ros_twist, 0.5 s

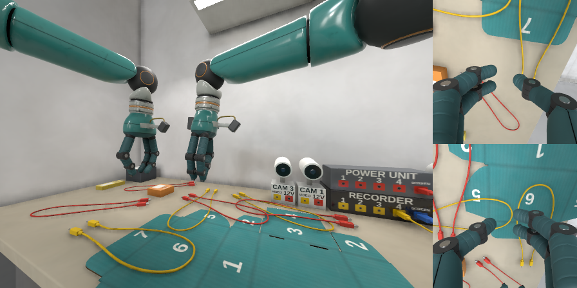R 537 87 992, -1 9 -100, -99 16 3, 21, tips 0 -20 145, 12 18 146, -12 18 147. L 557 265 994, 2 7 -100, -98 19 -1, 21, tips 0 19 145, 12 -18 146, -12 -19 146. Base. Head 7 0. Camera 195 11 1062, 99 12 0, 12 -99 0

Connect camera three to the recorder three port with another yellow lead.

right_twist: {linear: {x: 0.000, y: 0.000, z: 0.000}, angular: {x: 0.00, y: 0.00, z: 0.00}}
right_gripper: {position: 0.021}
right_thumb: {thumb_x: 0.000, thumb_y: 0.000, thumb_z: 0.000}
right_index: {index_x: 0.000, index_y: 0.000, index_z: 0.000}
right_middle: {middle_x: 0.000, middle_y: 0.000, middle_z: 0.000}
left_twist: {linear: {x: 0.000, y: 0.000, z: 0.000}, angular: {x: 0.00, y: 0.00, z: 0.00}}
left_gripper: {position: 0.021}
left_thumb: {thumb_x: 0.000, thumb_y: 0.000, thumb_z: 0.000}
left_index: {index_x: 0.000, index_y: 0.000, index_z: 0.000}
left_middle: {middle_x: 0.000, middle_y: 0.000, middle_z: 0.000}
cmd_vel: {linear: {x: 0.009, y: 0.153}, angular: {z: 0.110}}
head: {pan: 0.00, tilt: 0.00}
